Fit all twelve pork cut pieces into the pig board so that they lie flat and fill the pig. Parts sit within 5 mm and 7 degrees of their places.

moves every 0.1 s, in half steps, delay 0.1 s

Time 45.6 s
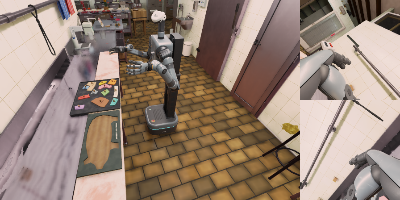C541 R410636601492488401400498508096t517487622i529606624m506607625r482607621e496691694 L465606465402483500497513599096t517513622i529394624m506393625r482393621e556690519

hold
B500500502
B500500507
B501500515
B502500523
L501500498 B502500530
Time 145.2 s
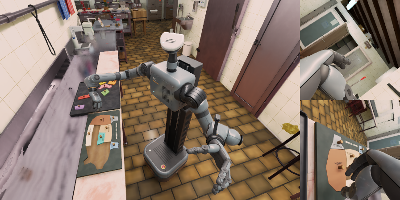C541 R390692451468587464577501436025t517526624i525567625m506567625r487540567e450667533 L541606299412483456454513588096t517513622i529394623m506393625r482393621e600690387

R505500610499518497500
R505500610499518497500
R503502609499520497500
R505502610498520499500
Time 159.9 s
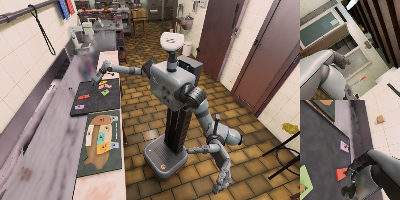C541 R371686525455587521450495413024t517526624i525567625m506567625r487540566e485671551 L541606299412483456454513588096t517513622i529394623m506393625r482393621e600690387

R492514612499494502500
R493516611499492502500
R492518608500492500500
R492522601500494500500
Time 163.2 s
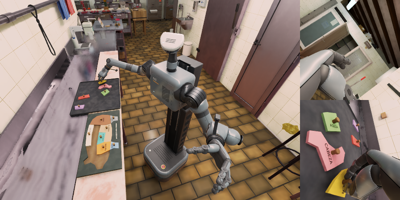C541 R368701568452587515459493409007t517534624i524557624m506557624r487540560e480667552 L541606299412483456454513588096t517513622i529394623m506393625r482393621e600690387

R504450431500494500500t501510497r500501498
R506468407500492500500r500501498
R504482395500490500500r500501499
R504494390500490500500
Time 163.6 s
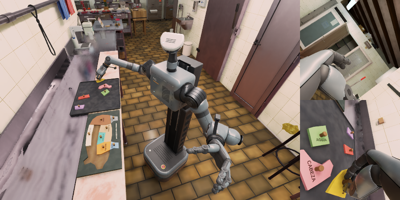C541 R369691555452587513463493407007t517534623i524557625m506557624r487542557e483667553 L541606299412483456454513588096t517513622i529394623m506393625r482393621e600690387

R505500388500490500500t501510497i500494498
R507500389500490500500
R507500389500490500500t501511497
R509500390498492499500
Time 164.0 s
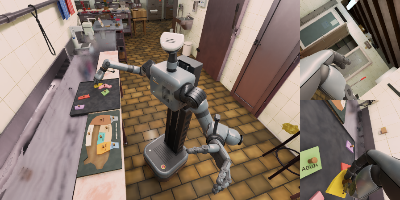C541 R370690532451586511469494405007t517534623i524557625m506557624r486542557e484670551 L541606299412483456454513588096t517513622i529394623m506393625r482393621e600690387

R509500390498492499500
R511500389500490500500
R513498390499490502500
R515498391499492502500
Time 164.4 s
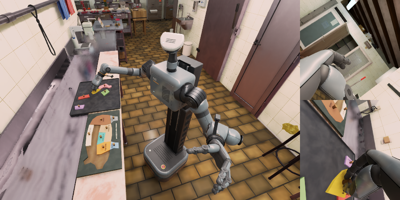C541 R372690508451587508475495403007t517534623i524557625m506557624r486542557e481672549 L541606299412483456454513588096t517513622i529394623m506393625r482393621e600690387

R516500390500492500500
R518500391500492500500
R519500392500492500500
R523498394500492500500
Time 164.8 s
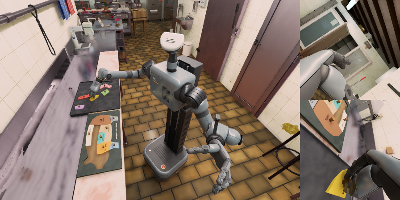C541 R375690484450587505481495402007t517534623i524557625m506557624r486542557e476674546 L541606299412483456454513588096t517513622i529394623m506393625r482393621e600690387

R526498393498492499500
R527500394498492499500
R530500393499492502500
R532500394499492502500
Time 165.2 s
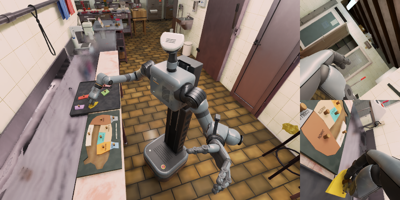C541 R380690461451587502487495401007t517534623i524557625m506557624r486542557e468675540 L541606299412483456454513588096t517513622i529394623m506393625r482393621e600690387

R533498395500492500500
R535498396500492500500e462518445
R539498398498492499500e467520440
R541500397498492499500e469518437
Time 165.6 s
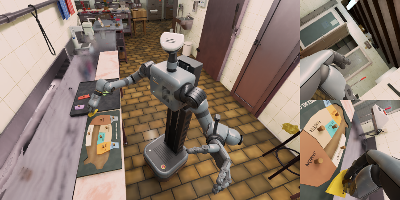C541 R387690438450587500492496400007t517534623i524557625m506557624r486542557e459679530 L541606299412483456454513588096t517513622i529394623m506393625r482393621e600690387

R543500398500492500500
R544500401500492500500
R544500401500492500500
R547498400498492499500t501512497
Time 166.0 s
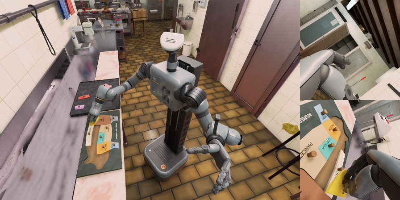C541 R396690416450587498498496400007t517534623i524557625m506557624r486542557e453682516 L541606299412483456454513588096t517513622i529394623m506393625r482393621e600690387

R548498401498492499500
R548498401500490500500
R550500402500490500500
R550500402500490500500
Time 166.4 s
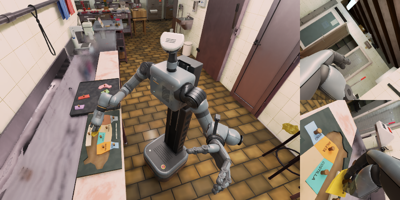C541 R406690394451587495504496400006t517535624i524557625m506558624r486542557e448683499 L541606299412483456454513588096t517513622i529394623m506393625r482393621e600690387

R552500403499490502500
R552502403499490502500
R550506406498490499500
R545516415498492499500
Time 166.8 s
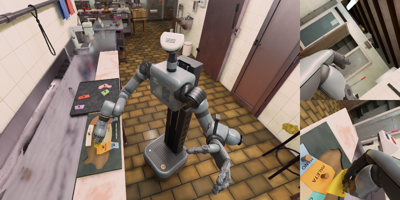C541 R417690373451587492511497401006t517535624i524557625m506558624r486542557e447682482 L541606298412483456454513588096t517513622i529394623m506393625r482393621e600690387

R538528427500492500500
R524540454
R512546479
R503540495
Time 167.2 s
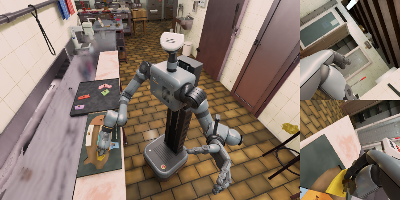C541 R425696357451587490516497401006t517535624i524557625m506558624r486542557e449681470 L541606298412483456454513588096t517513622i529394623m506393625r482393621e600690387

R500528500
R499516502498498499500
hold
hold
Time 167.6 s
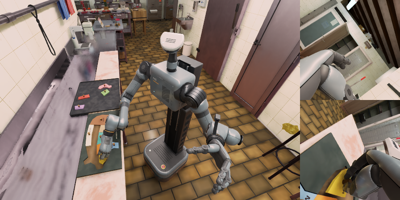C541 R426702357452587489516496401006t517535624i524557625m506558624r486542557e451683471 L541606299412483456454513588096t517513622i529394623m506393625r482393621e600690387

hold
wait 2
R500502500507500499500
R502506501514500496500
R502508501
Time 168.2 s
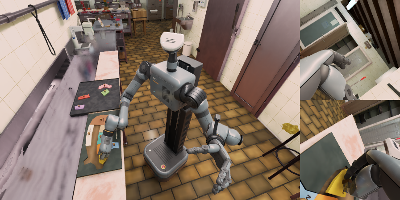C541 R426703357452587490517498401006t517535624i524557625m506558624r486542557e451682471 L541606299412483456454513588096t517513622i529394623m506393625r482393621e600690387

R500510500
R500510500
R500508500
R500508500
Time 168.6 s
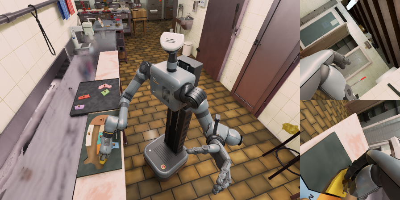C541 R426705357453588494517502401006t517535624i524557625m506558624r486542557e450682469 L541606298412483456454513588096t517513622i529394623m506393625r482393621e600690387

R502508501
R503506504
R505502507
R505500507
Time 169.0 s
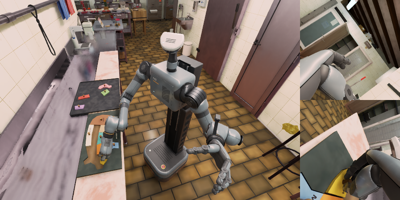C541 R426706357453588494517502401006t517535624i524557625m506558624r486542557e451682470 L541606298412483456454513588096t517513622i529394623m506393625r482393621e600690387

R506500506
R504500505
hold
hold
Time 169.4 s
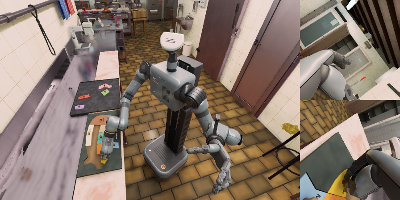C541 R427706358453588494517502401006t517535624i524557625m506558624r486542557e451683471 L541606299412483456454513588096t517513622i529394623m506393625r482393621e600690387

hold
R500500500500502500500t501506498i500497499m500498499
Rt500499500i500499500m500499500
R503500499500502500500i500501500m500501500
R500498500t500499500i500502500m500502500
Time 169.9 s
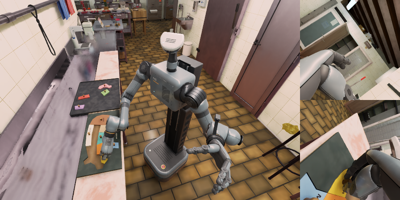C541 R427707358453588494516502401008t517533624i524558625m506558624r486542557e451683471 L541606298412483456454513588096t517513622i529394623m506393625r482393621e600690387

R500496500t500499500i500503500m500503500
R500494500t500498500i500503500m500503500
Rt500495500i501506500m500505500r500499504
Rt500497500r500499505
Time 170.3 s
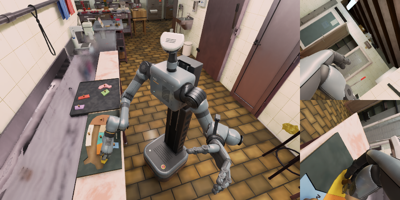C541 R427706358453588494515502401013t516532624i525561625m506561625r486542557e451683471 L541606299412483456454513588096t517513622i529394623m506393625r482393621e600690387

Ri500503500r500499505
Rr500499505
R500498500t500499500i500501500m500501500r500499505
R500486500t500497500i500502500m500503500
